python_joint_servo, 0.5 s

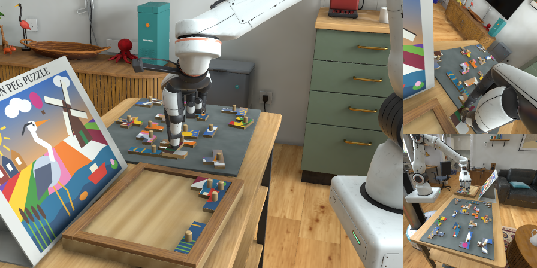R joints -3 8 114 -64 73 87, 562 -113 858, 2 -2 -100, 14 -99 2, 0, tips 21 52 177, 23 81 179, 9 63 96, -14 58 85, -30 58 77. Torso joints 364. Base. Camera 555 983 1301, -5 -93 -37, -100 4 3
arm.servo_j([-0.045, 0.138, 1.986, -1.123, 1.268, 1.527])
arm.gripper.move(0.000)
arm.move_thumb(0.021, 0.052, 0.177)
arm.move_index(0.023, 0.081, 0.179)
arm.move_middle(0.009, 0.063, 0.096)
arm.move_ring(-0.014, 0.058, 0.085)
arm.move_little(-0.030, 0.058, 0.077)
torso.move(0.364)
base.move(0.000, 0.000, 0.000)

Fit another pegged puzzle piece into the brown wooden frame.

arm.servo_j([-0.263, 0.138, 2.005, -1.105, 1.424, 1.638])
arm.move_thumb(0.022, 0.056, 0.175)
arm.move_index(0.023, 0.077, 0.177)
arm.move_little(-0.029, 0.057, 0.078)
